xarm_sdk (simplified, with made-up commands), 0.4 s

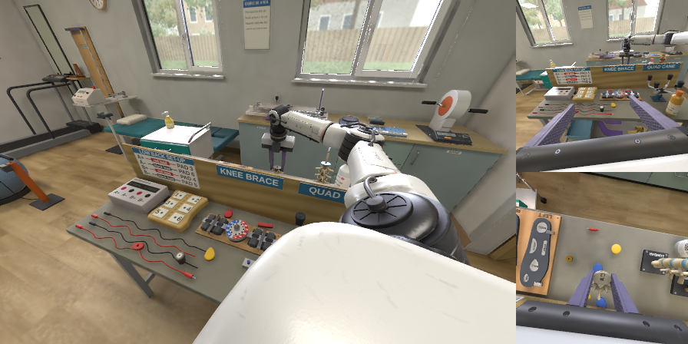R 399 -697 162, 4 -17 -98, -97 -23 0, 40. L 403 69 321, 30 -89 -35, -94 -34 6, 128. Base. Head -58 34. Camera 117 -75 596, 44 -70 -56, -85 -53 0
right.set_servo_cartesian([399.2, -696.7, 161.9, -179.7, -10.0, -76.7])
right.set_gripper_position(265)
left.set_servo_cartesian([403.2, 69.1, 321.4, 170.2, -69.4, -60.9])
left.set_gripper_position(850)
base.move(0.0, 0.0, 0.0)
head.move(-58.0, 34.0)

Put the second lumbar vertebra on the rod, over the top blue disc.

right.set_servo_cartesian([331.4, -726.6, 225.0, -179.7, -9.9, -77.2])
right.set_gripper_position(224)
left.set_servo_cartesian([403.4, 69.2, 321.3, 170.2, -69.4, -61.0])
base.move(0.1, 0.0, 0.0)
head.move(-57.9, 34.1)
